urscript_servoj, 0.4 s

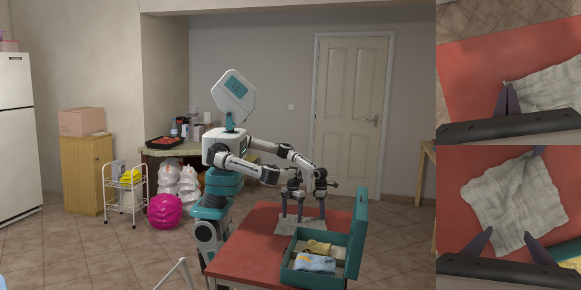R joints 81 23 -97 97 80 -81 19, 433 -64 67, 0 -1 -100, 84 -54 1, 89. L joints 77 14 -95 56 81 -71 36, 598 108 27, 10 -1 -99, -14 -99 0, 2. Torso joints 387. Base. Camera 553 -2091 895, -25 95 -21, 97 26 0
servoj([1.4059, 0.3947, -1.7005, 1.6871, 1.3904, -1.4059, 0.3235]) # right
rq_move(77) # right
servoj([1.3413, 0.2416, -1.6667, 0.9722, 1.4062, -1.2391, 0.6276]) # left
rq_move(251) # left
set_torso([0.387])
set_base([0.000, 0.000, 0.0000])

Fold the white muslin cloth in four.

servoj([1.4082, 0.3371, -1.6614, 1.7348, 1.3979, -1.4621, 0.6877]) # right
rq_move(92) # right
servoj([1.3406, 0.2411, -1.6669, 0.9713, 1.4058, -1.2384, 0.6284]) # left
rq_move(255) # left
set_base([0.000, 0.000, -0.0002])
